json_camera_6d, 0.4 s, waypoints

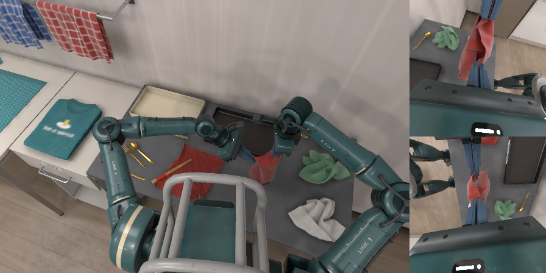R 224 48 865, -5 53 85, 16 -83 53, 2. L 162 77 939, 77 54 34, -33 79 -51, 2. Base. Camera 1122, -3 -56 -83
{"right": {"position": [0.224, 0.048, 0.865], "rotation": [-0.986, -0.158, 0.046, 0.158, -0.832, 0.532], "gripper": 0.002}, "left": {"position": [0.162, 0.077, 0.939], "rotation": [0.544, -0.284, -0.790, -0.332, 0.791, -0.514], "gripper": 0.002}, "base": [0.000, 0.000, 0.000]}

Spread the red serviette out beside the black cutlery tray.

{"right": {"position": [0.226, 0.051, 0.865], "rotation": [-0.962, -0.273, 0.026, 0.246, -0.818, 0.520], "gripper": 0.000}, "left": {"position": [0.125, 0.046, 0.914], "rotation": [0.633, -0.218, -0.742, -0.331, 0.791, -0.515], "gripper": 0.000}, "base": [0.000, 0.000, 0.000]}
